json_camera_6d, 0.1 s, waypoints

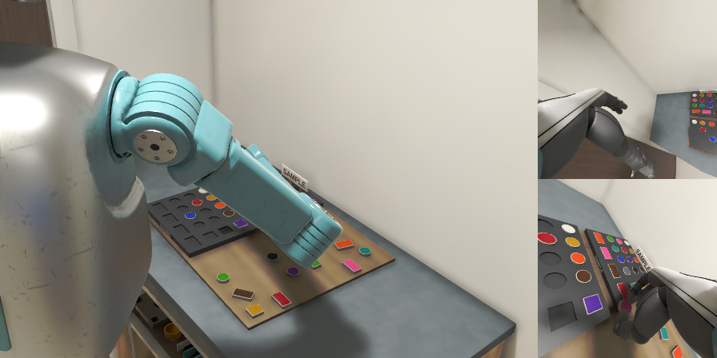R -12 91 1395, -2 86 51, 40 -46 79, 10, tips 18 28 107, 18 64 109, 6 43 65. L -321 -410 1127, -3 86 51, -10 51 -86, 96, tips 15 12 123, 21 -106 124, 4 -106 125. Base. Camera 830, 3 -86 -51
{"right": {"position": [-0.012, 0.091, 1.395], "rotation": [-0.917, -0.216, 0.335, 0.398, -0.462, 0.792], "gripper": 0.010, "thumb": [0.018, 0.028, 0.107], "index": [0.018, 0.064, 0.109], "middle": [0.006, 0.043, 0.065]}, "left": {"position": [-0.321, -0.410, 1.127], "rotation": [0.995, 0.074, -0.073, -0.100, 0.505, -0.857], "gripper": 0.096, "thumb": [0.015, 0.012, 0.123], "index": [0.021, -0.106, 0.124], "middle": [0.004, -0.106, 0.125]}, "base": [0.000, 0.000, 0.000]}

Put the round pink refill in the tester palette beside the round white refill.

{"right": {"position": [-0.074, 0.059, 1.424], "rotation": [-0.961, -0.135, 0.240, 0.275, -0.493, 0.825], "gripper": 0.000, "thumb": [0.017, 0.033, 0.104], "index": [0.019, 0.058, 0.106], "middle": [0.006, 0.044, 0.063]}, "left": {"position": [-0.321, -0.409, 1.127], "rotation": [0.995, 0.073, -0.072, -0.099, 0.506, -0.857], "gripper": 0.096, "thumb": [0.015, 0.012, 0.123], "index": [0.021, -0.106, 0.124], "middle": [0.004, -0.106, 0.125]}, "base": [0.000, 0.000, 0.001]}
